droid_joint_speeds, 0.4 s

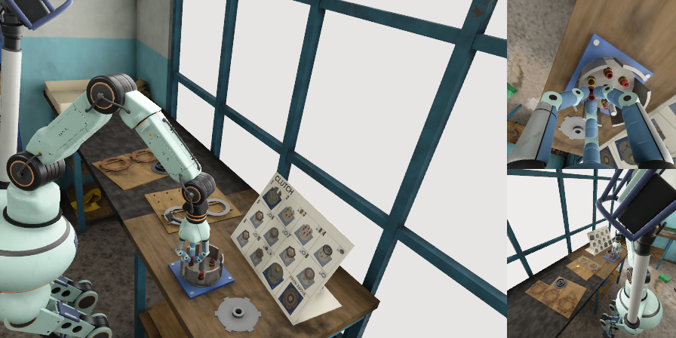R joints 50 29 98 10 47 -57, 310 -393 88, -1 0 -100, 100 0 -1, 9, tips 0 -12 146, 10 6 146, -11 6 146. Torso joints 240. Base. Camera -160 -1184 922, 56 68 -48, 81 -57 15

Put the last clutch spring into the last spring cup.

[-0.02, 0.11, 0.04, 0.02, -0.15, -0.02, 1.00, 0.000, 0.000, 0.000, 0.000, 0.000, 0.000, 0.000, 0.000, 0.000, 0.000, 0.000, 0.000, 0.000]
